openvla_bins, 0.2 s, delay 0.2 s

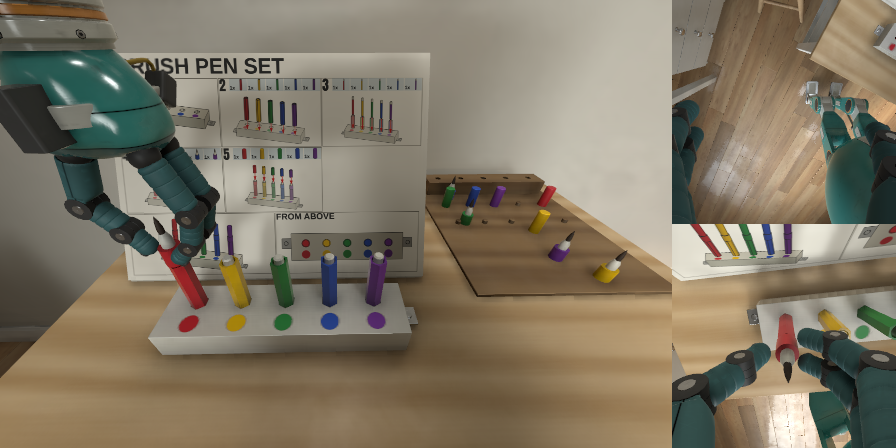R -160 16 229, 0 80 60, 100 2 -3, 21, tips 0 -19 145, 12 19 146, -12 19 147. L -410 -86 -121, 0 80 60, 91 -25 33, 126, tips 0 75 145, 12 -74 147, -12 -74 147. Base. Head -24 37. Camera 277, 0 -80 -60

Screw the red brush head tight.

128 128 128 128 128 128 28 128 131 128 128 125 127 128 124 128 128 128 128 128 128 128 255 128 128 128 128 128 128 128 128 128 128 128 128 128 128
